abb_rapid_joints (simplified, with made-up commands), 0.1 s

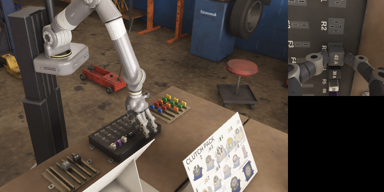R joints 21 44 2 111 -11 24 6, 549 -167 86, 6 -3 -100, 89 -44 7, 21, tips 0 -23 175, 30 95 176, 0 21 177, -30 94 176. Torso joints 909. Base. Camera 878 -1318 983, -21 83 -52, 97 26 2
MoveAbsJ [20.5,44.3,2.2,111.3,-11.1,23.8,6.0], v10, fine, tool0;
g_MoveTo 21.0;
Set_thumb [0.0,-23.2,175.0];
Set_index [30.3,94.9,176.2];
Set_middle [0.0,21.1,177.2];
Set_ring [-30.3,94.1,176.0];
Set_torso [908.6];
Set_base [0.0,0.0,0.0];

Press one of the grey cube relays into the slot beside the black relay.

MoveAbsJ [20.4,44.6,2.1,111.3,-11.0,23.3,6.1], v20, fine, tool0;
g_MoveTo 6.2;
Set_thumb [0.0,2.9,163.5];
Set_index [30.3,95.0,176.1];
Set_middle [0.0,-18.5,156.5];
Set_ring [-30.3,94.2,175.9];
